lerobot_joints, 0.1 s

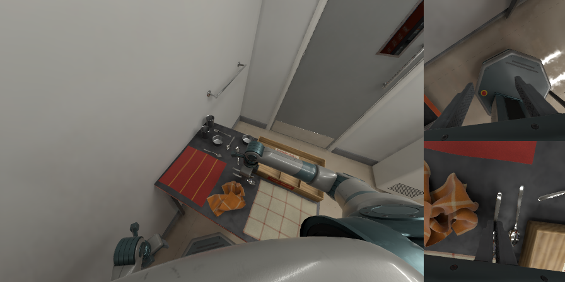R joints 22 45 -49 117 45 -94 5, 434 -267 839, 0 0 -100, 75 -67 0, 5. L joints -33 5 -6 133 3 -100 34, 195 221 776, -1 -3 -100, 44 -90 2, 83. Torso joints 870. Base. Head -12 50. Camera 127 -17 1590, 62 -13 -77, -21 -98 0
{"right_j1.pos": 22.0, "right_j2.pos": 44.7, "right_j3.pos": -49.0, "right_j4.pos": 116.9, "right_j5.pos": 45.4, "right_j6.pos": -94.3, "right_j7.pos": 4.8, "right_grip.pos": 4, "left_j1.pos": -33.4, "left_j2.pos": 5.1, "left_j3.pos": -5.9, "left_j4.pos": 133.3, "left_j5.pos": 2.6, "left_j6.pos": -99.8, "left_j7.pos": 34.3, "left_grip.pos": 65, "t1.pos": 869.5, "forward.pos": 0.0, "left.pos": 0.0, "turn_left.pos": 0.0, "pan.pos": -12.0, "tilt.pos": 50.2}

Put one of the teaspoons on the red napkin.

{"right_j1.pos": 25.5, "right_j2.pos": 42.5, "right_j3.pos": -48.6, "right_j4.pos": 118.3, "right_j5.pos": 47.6, "right_j6.pos": -99.3, "right_j7.pos": 6.7, "right_grip.pos": 0, "left_j1.pos": -33.4, "left_j2.pos": 5.2, "left_j3.pos": -5.9, "left_j4.pos": 133.3, "left_j5.pos": 2.6, "left_j6.pos": -99.8, "left_j7.pos": 34.3, "left_grip.pos": 65, "t1.pos": 869.4, "forward.pos": 0.2, "left.pos": 0.0, "turn_left.pos": 0.0, "pan.pos": -12.0, "tilt.pos": 50.2}
